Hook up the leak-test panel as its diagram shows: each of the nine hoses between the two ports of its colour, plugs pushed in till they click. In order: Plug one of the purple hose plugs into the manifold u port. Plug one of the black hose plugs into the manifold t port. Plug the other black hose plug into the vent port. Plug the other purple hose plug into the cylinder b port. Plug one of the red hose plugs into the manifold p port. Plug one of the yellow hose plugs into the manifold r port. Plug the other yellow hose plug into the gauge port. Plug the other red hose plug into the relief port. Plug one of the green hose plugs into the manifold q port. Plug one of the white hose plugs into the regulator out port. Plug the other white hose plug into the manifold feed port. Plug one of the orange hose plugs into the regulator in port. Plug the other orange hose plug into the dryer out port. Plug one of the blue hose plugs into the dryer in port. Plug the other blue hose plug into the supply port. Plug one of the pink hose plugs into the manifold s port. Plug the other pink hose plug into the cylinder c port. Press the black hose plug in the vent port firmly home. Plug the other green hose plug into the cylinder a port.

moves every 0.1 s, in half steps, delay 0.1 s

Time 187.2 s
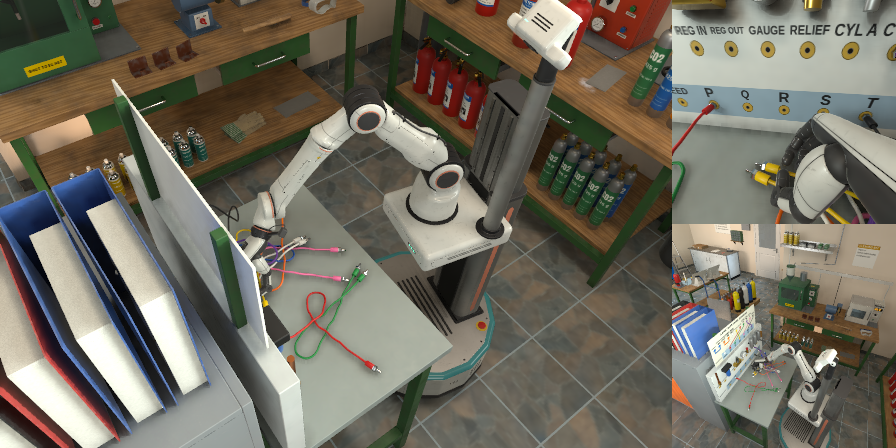C550 R446851468525583450411500455000t525551653i526581654m509561603r486557592l470556583e522721533

R502510498
Rt499497503l501500501
hold
Rt500497502
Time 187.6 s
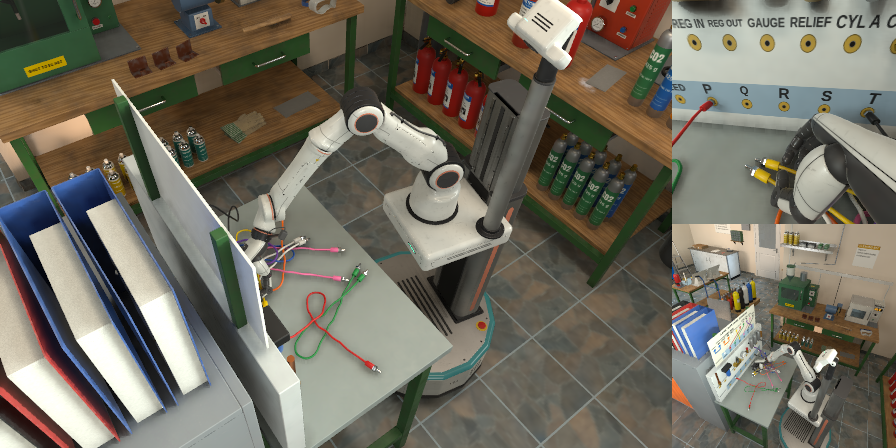C550 R445853468525583450411500455002t525550654i525584656m509562605r486557593l469555585e521723533

hold
Rt500504501i500497500
Ri500496500
Rt499505500i500496500
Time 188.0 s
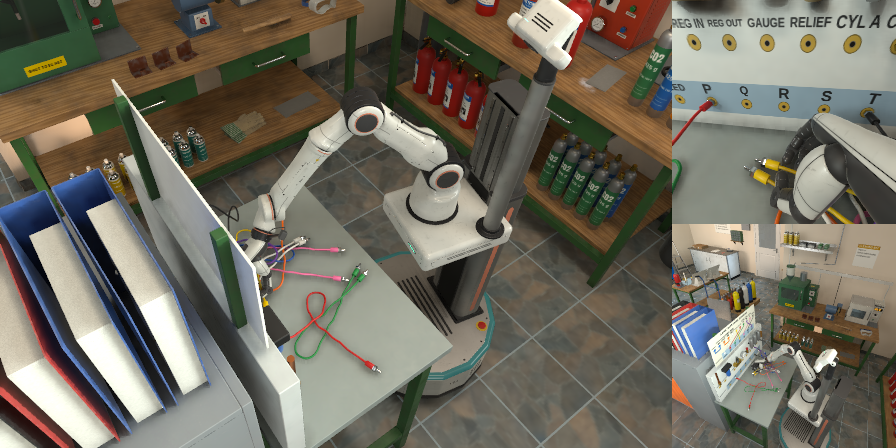C550 R445853468525583450410500455002t525550655i525584656m509562605r486557594l470555585e521723533

Rt499504500i500495500
Ri500495500
Rt499503500i500498500
Rt500503498i501496498r500500499l500500499
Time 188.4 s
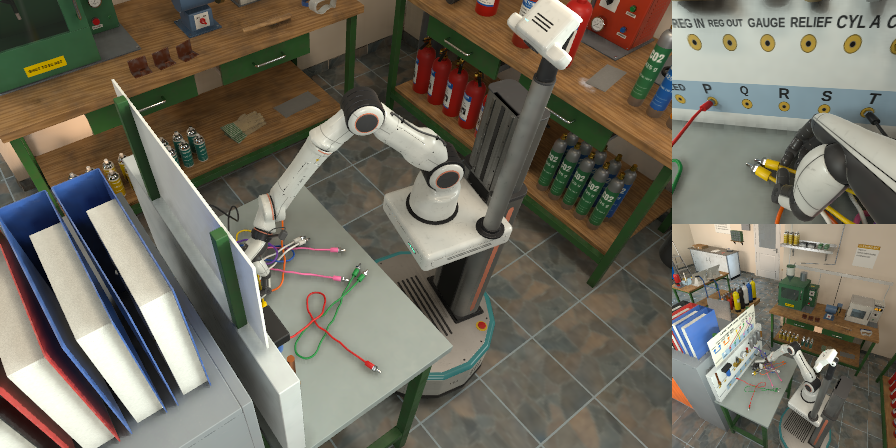C550 R446853468525583450410500455000t525554655i526580657m509562605r486557594l470555585e521722533

Rt501509495i502490494m500500496r500500496l500500497
Rt501514493i503485492l501500496
Rt501514493m500500495r500500496l501501496
Rm500500495r500500496l501501496
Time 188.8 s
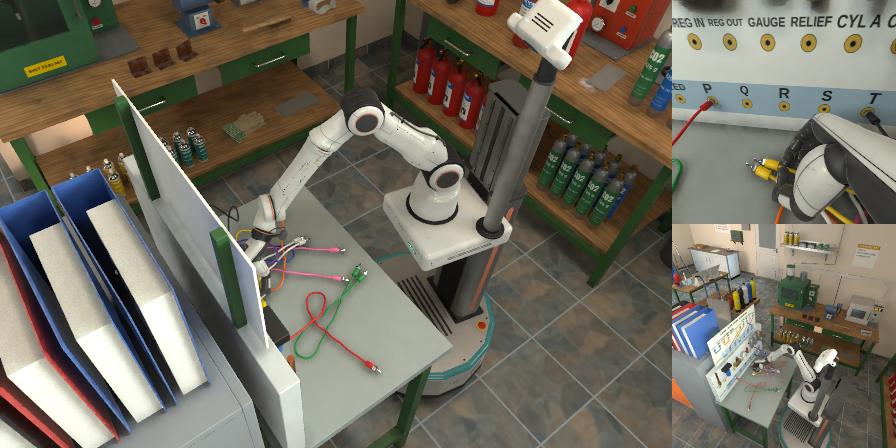C550 R446854468525583450411500455000t525556653i526577656m509562602r486557590l470556582e521723533

Rr500501496
Rm500500496r500501496l501501497
Ri502488494m500500496r500501496l500501497
Rm500500496r500501496l500501497
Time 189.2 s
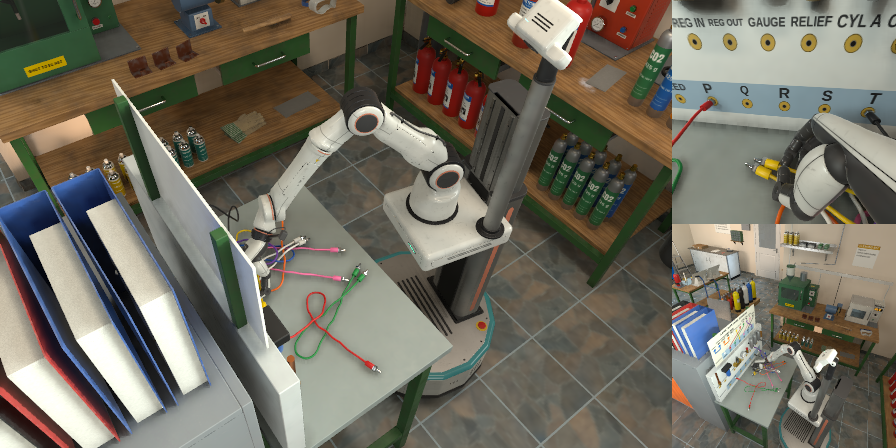C550 R446854468525583450411500455000t525557653i527576655m509562596r486557586l470557578e521723533

Rt501513494m500500496r500501496l500501497
Rm500501496l500501497
Rr499502498
Rm500501498l500501499
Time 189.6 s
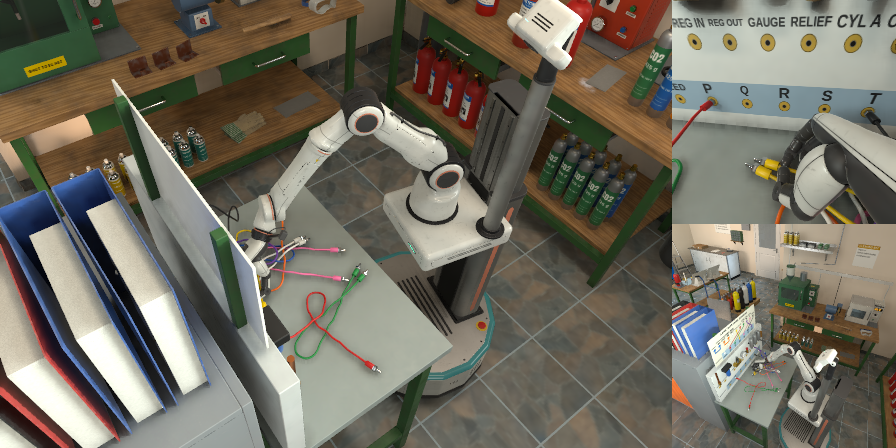C550 R446853468525583450411500455000t525557653i527576655m509563591r486558581l469558574e521723533

R502496500r499502499
R502482500r500502499
R504468501
R502462500t501512494i502489494
